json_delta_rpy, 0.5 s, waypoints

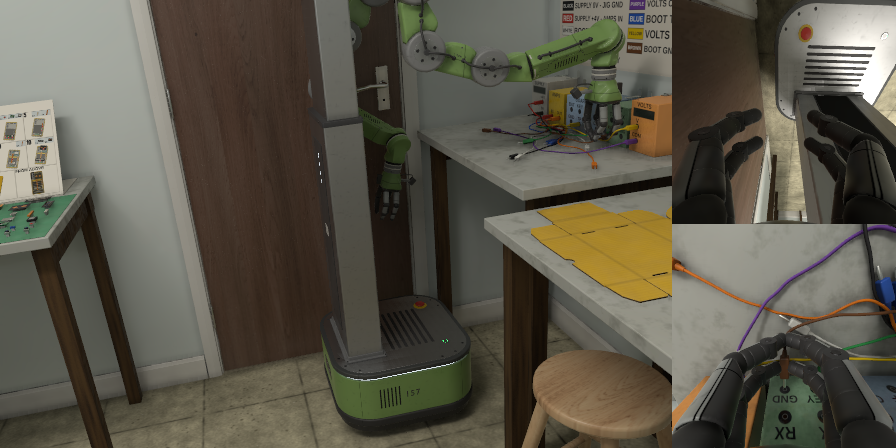R 557 -276 893, 0 0 -100, -3 100 0, 0, tips 19 -2 146, 18 7 146, -18 11 145, -18 -10 145. L 56 192 600, -25 0 -97, 0 -100 0, 50, tips 18 33 146, 18 -33 146, -18 -33 146, -18 33 146. Base. Camera -407 -1714 1305, 14 93 -35, 98 -19 -10

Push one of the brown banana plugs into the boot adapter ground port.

{"right": {"position": {"x": 9.2, "y": 0.3, "z": -5.6}, "thumb": {"thumb_x": -0.1, "thumb_y": 28.1, "thumb_z": -19.1}, "index": {"index_x": 0.0, "index_y": -39.7, "index_z": -29.2}, "middle": {"middle_x": 0.0, "middle_y": -37.9, "middle_z": -25.6}, "ring": {"ring_x": 0.0, "ring_y": 37.3, "ring_z": -25.6}}, "left": {"position": {"x": -0.1, "y": 0.0, "z": 0.0}, "rotation": {"roll": -0.1, "pitch": 0.0, "yaw": 0.0}, "thumb": {"thumb_x": 0.0, "thumb_y": -0.2, "thumb_z": 0.0}, "index": {"index_x": 0.0, "index_y": 0.3, "index_z": 0.6}, "middle": {"middle_x": 0.0, "middle_y": 0.3, "middle_z": 0.6}, "ring": {"ring_x": 0.0, "ring_y": -0.3, "ring_z": 0.6}}}
